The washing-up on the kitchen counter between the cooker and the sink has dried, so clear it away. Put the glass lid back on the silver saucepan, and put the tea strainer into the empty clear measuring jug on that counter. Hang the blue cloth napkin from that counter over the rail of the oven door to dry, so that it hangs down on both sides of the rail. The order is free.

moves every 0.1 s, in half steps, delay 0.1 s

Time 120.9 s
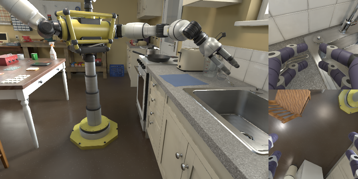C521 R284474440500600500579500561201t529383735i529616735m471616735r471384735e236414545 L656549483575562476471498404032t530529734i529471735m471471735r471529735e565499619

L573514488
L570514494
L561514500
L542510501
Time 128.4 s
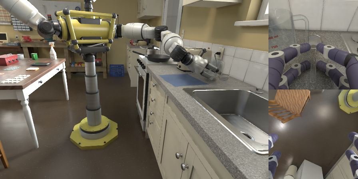C521 R284474440500600500579500561201t529383735i529616735m471616735r471384735e235414545 L648570513588545515517500401014t530520734i529480735m471479735r471523735e562505615

Lt500496501i500505500m500501500r500499500
Lt500496500i500506500
Lt500495500i500506500m500500499
Lt500494500
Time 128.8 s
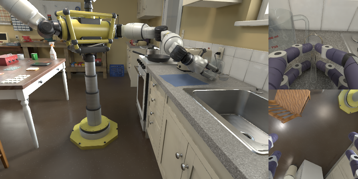C521 R284474440500600500579500561201t529383735i529616735m471616735r471384735e235414545 L648570513588545515517500401003t530515735i529487735m471481735r471522735e562505615

Lt500498499i500503498m500505498r500495498
Lm500506498r500494498
hold
L500500502
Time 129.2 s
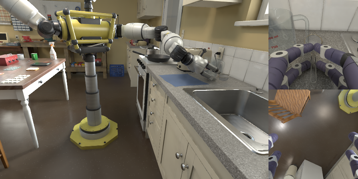C521 R284474440500600500579500561201t529383735i529616735m471616735r471384735e235414545 L648570513588545515517500401000t530512734i529489734m471481735r471521735e562505615

L500488502i500503499
L502474500
L500462500
L500460500
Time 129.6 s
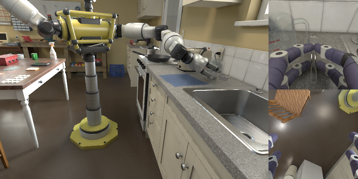C521 R284474440500600500579500561201t529383735i529616735m471616735r471384735e235414545 L648567514588545515516500401000t530512734i529489734m471481735r471521735e562504615

L500460500
L500462500
L492464499
L482468497
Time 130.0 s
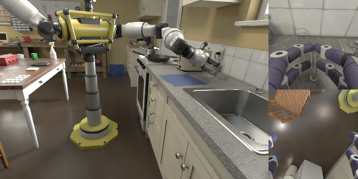C521 R284474440500600500579500561201t529383735i529616735m471616735r471384735e235414545 L647559513588545515516500401000t530512734i529489734m471481735r471521735e563499616

L468480495
L458492495
L453496492
L453494492
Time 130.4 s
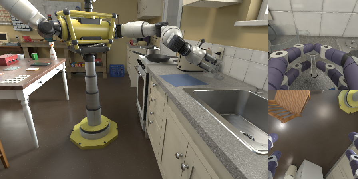C521 R284474440500600500579500561201t529383735i529616735m471616735r471384735e235414545 L640555512588545514516500401000t530512734i529489734m471481735r471521735e563496617

L455484492
L463470494
L477446494
L490426496
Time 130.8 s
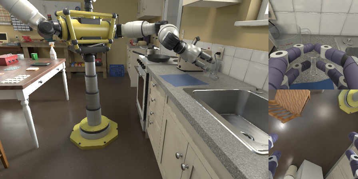C521 R284474440500600500579500561201t529383735i529616735m471616735r471384735e235414545 L632550511588545514516500401000t530512734i529489734m471481735r471521735e562494615

L499414496
L499410496
L498414498
L500416498
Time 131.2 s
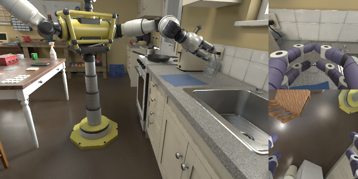C521 R284474440500600500579500561201t529383735i529616735m471616735r471384735e235414545 L631532510588546515516500401000t530512734i529489734m471481735r471521735e561486615

L502414498
L502414498
L504416503
L509418510
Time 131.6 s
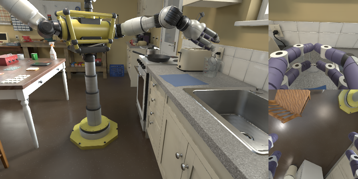C521 R284474440500600500579500561201t529383735i529616735m471616735r471384735e235414545 L631515510588546515517500401000t530512734i529489734m471481735r471521735e559477615

L522428528498500502500
L532446548497500508500
L543468566498498512500
L547488571498498512500
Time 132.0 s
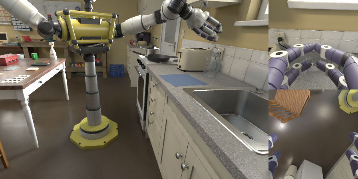C521 R284474440500600500579500561201t529383735i529616735m471616735r471384735e235414545 L636501517586549514517500401000t530512734i529490734m471481735r471521735e560469621

L548498573498498512500
L546502573498498512500
L547502571498498512500
L543502566498498512500
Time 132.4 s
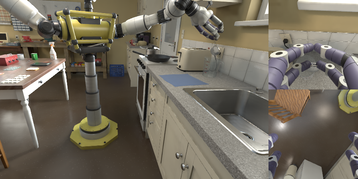C521 R284474440500600500579500561201t529383735i529616735m471616735r471384735e235414545 L645501532581556514517500402000t530512734i529489734m471481735r471521735e568468635

L537502555498498510500
L526500539
L513500520500498502500
hold
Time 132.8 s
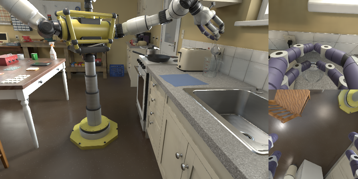C521 R284474440500600500579500561201t529383735i529616735m471616735r471384735e235414545 L652501543578561514518499402000t530512734i529489734m471481735r471521735e574468646

hold
L498500498502500500500
hold
hold
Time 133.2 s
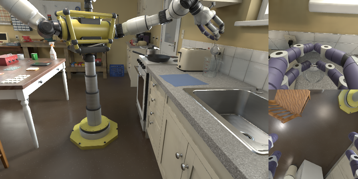C521 R284474440500600500579500561201t529383735i529616735m471616735r471384735e235414545 L652501543577562514518500402000t530512734i529489734m471481735r471521735e574468647

hold
L500498500
L502500500500500502500
L508504499499500508500
L513514498496500513500
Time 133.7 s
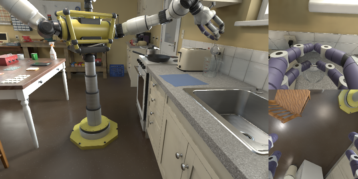C521 R284474440500600500579500561201t529383735i529616735m471616735r471384735e235414545 L652501543577562514518500402000t530512734i529489734m471481735r471521735e574468646

L516530499495500515500
L516544503498500514500
L512556502498500510500
L508560499
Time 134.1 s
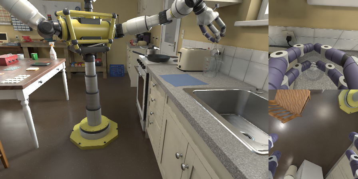C521 R284474440500600500579500561201t529383735i529616735m471616735r471384735e235414545 L655507543570570513519500402000t530512734i529489734m471481735r471521735e574470645

L506562501500500502500
L506562503499500504500
L506560501499502506500
L506560501
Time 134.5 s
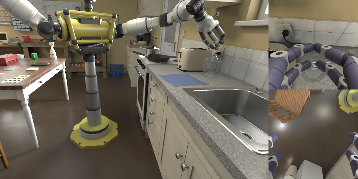C521 R284474440500600500579500561201t529383735i529616735m471616735r471384735e235414545 L657520543568572513519500402000t530512734i529489734m471481735r471521735e576476646

L506552501497500504500
L504544501
L504536501500500502500
L502532500
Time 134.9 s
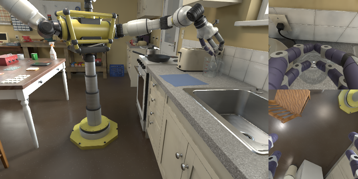C521 R284474440500600500579500561201t529383735i529616735m471616735r471384735e235414545 L658532543566574513519500402000t530512734i529489734m471481735r471521735e577481647

L502528500
L500526500
hold
L500504500
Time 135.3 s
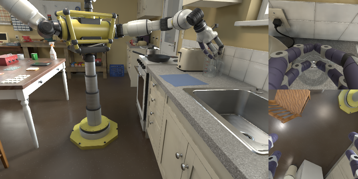C521 R284474440500600500579500561201t529383735i529616735m471616735r471384735e235414545 L658538543566574513519500402000t530512734i529489734m471481735r471521735e578484647

hold
hold
hold
hold
